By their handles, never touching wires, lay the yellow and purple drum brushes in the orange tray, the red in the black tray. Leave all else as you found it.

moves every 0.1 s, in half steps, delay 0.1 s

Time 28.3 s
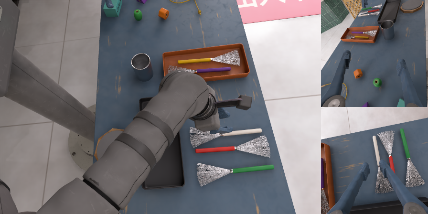C568 R535649292547588502505500400028e452568229 L457631410548556432414544475124e350598488

R506532440
R504526456
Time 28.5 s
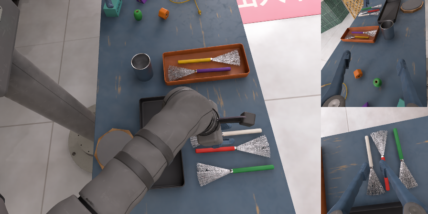C568 R536652284547588503505501400028e449570225 L457631410548556432414544475124e350598488

R503516472
hold
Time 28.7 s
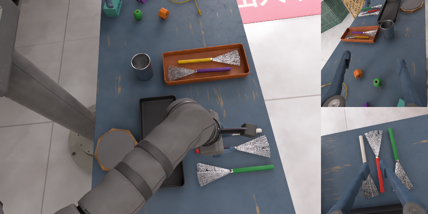C568 R536654280547588503505501400028e448571223 L457631410548556432414544475124e350598488

hold
hold
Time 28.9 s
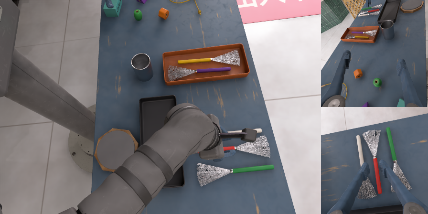C568 R536655278547588503506501400028e447572223 L457631410548556432414544475124e350598488

hold
R504520502498502500500
R510540502
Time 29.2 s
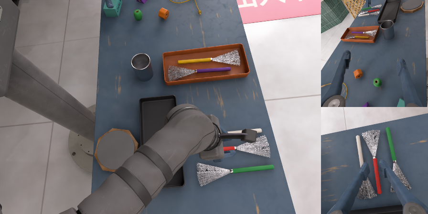C568 R536655278547588503505501400028e447572223 L457631410548556432414544475124e350598488

R510558502
R510560502
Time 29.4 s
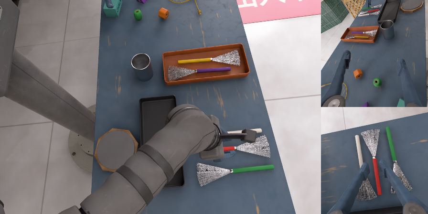C568 R537658278547589502505500400028e448573224 L457631410548556432414544475124e350598488

R504552502e509520516
R502542500
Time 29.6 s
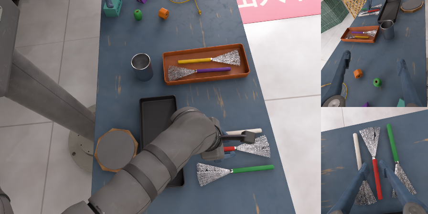C568 R538663278546589502505500400028e449575225 L457631410548556432414544475124e350597488

R500526500
R500516500
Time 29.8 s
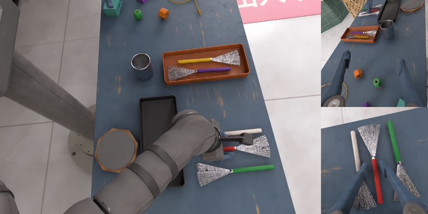C568 R538667279546589502505500400028e450577227 L457631410548556432414544475124e350597488

R500508500
hold
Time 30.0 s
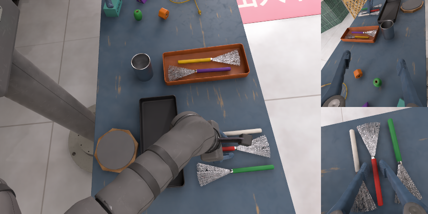C568 R538669278547588502505500400028e450578227 L457631410548556432414544475124e350597488

hold
R500502500500500500473
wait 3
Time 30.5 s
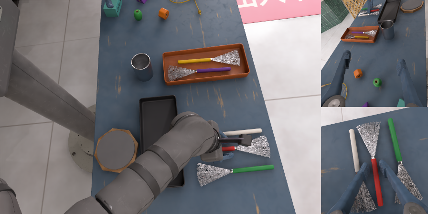C568 R538669279547588502505500400028e450578227 L457631410548556432414544475124e350598488

hold
hold
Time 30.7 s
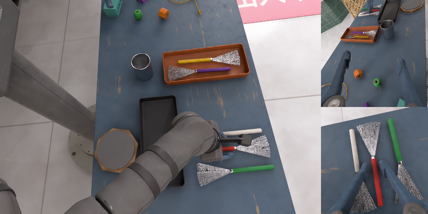C568 R538669279547588502505500400019e450578227 L457631410548556432414544475124e350598488

hold
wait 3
R500478500
